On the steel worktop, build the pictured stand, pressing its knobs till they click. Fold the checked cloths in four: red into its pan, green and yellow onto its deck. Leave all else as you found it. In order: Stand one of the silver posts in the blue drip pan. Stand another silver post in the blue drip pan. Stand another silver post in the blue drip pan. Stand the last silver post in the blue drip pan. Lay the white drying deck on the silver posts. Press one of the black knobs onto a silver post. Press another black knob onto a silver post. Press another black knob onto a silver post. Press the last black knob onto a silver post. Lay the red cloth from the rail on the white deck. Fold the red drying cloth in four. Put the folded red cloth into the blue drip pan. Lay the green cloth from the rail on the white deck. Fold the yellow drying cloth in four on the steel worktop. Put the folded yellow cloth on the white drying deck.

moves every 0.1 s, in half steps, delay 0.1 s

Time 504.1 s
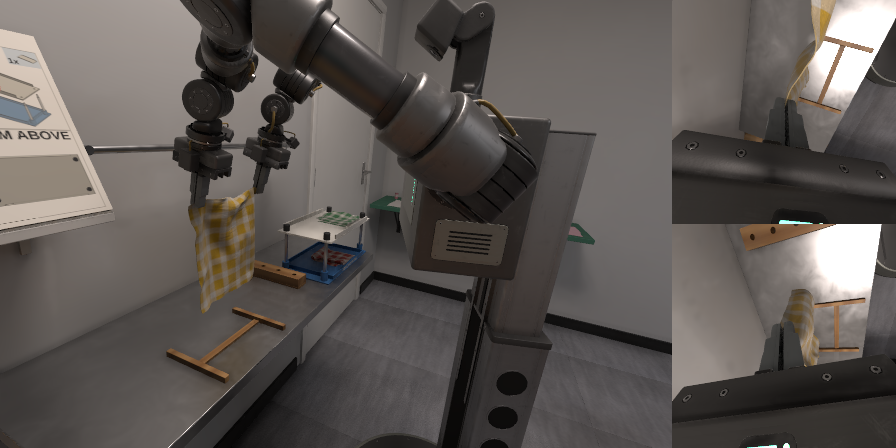C516 R451543466476597508588525460002e497450509 L429543419479596517588526460002e469461352

hold
L502500501
hold
hold
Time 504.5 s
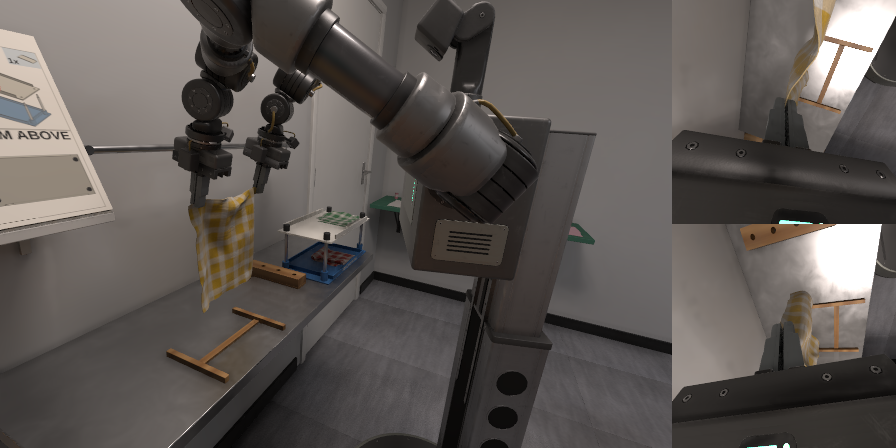C516 R451543466476597508588525460002e497450509 L430543419480596517588526460002e469461352

hold
hold
hold
R501500498
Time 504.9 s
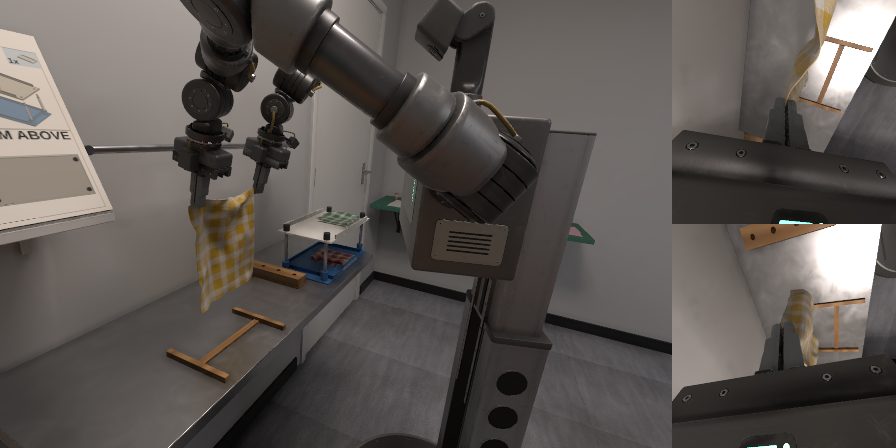C516 R451543466476597508588525460002e497450509 L430543419480596517588526460002e469461352

hold
hold
hold
hold
